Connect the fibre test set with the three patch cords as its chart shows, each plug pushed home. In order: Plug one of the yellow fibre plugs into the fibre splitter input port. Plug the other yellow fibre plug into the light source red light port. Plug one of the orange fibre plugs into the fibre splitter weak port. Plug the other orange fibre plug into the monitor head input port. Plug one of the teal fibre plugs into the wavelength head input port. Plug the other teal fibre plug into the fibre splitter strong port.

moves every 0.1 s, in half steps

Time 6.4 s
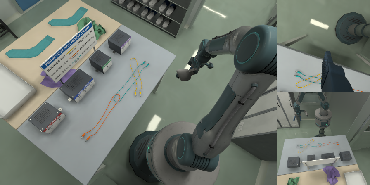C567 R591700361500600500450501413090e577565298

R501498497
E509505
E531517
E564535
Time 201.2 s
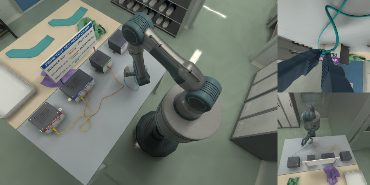C567 R508748413481550585402490484009e506622367

R394498407500452496500
R394498408501452496500
R394500406501452496500
R395500406501452496500
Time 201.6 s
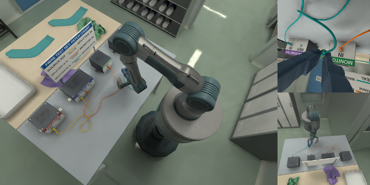C567 R483748391453551572415494448009e497622353

R397500407502454496500
R397500408501456498500
R396502409501458498500
R395502410503460497500
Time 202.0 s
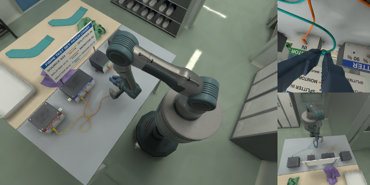C567 R462748372434551556434497425009e492622340

R392504417503462497500
R390506439500468497500
R394510465499474498500
R421508493500484500500
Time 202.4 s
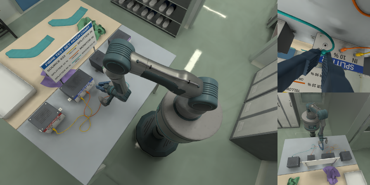C567 R439750359424551540453500412009e490622332

R454506511
R480500513
hold
hold
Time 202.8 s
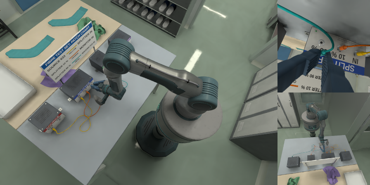C567 R432751360423551538455500411009e489623333

R503498501
hold
hold
R504498503
R504498504
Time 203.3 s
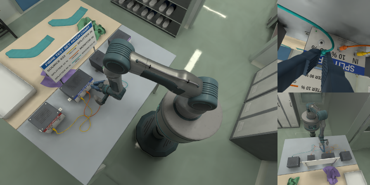C567 R432751360423551538455500411009e489623333

hold
hold
hold
R503500501
R501504502
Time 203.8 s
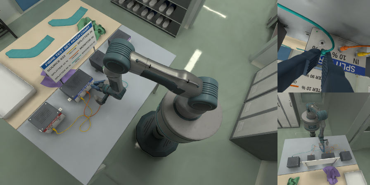C567 R433751361423551538455500411009e490623334

R501508502
R501508502
R500508500
R498508501
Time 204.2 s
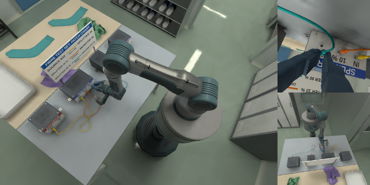C567 R432753361423551538455500411009e489626334

R501508502
R501508502
R501508502
R499508503
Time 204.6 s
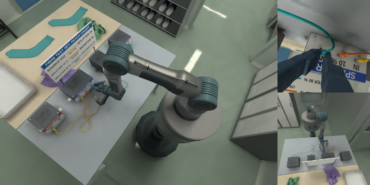C567 R432756361423551538455500411009e488628334

R499508503
R499508503
R499508503
R497506504
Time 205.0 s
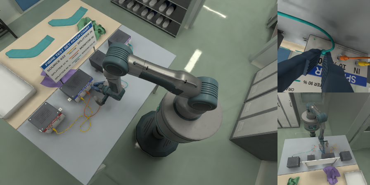C567 R431758362423551538455500411009e488630335

R496504504
R496502504
R494502505
R494498505501500502500
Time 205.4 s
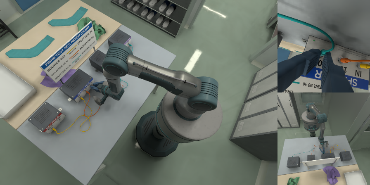C567 R430759362423551538455500411009e488632335

R492494506504500507500
R491492509507500514500
R489492510508500516500
R488492511
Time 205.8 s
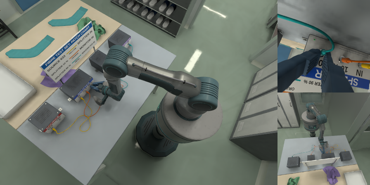C567 R429759363421546540455500411009e487635336

R484490513
R482492513
R503498501500500500500
hold
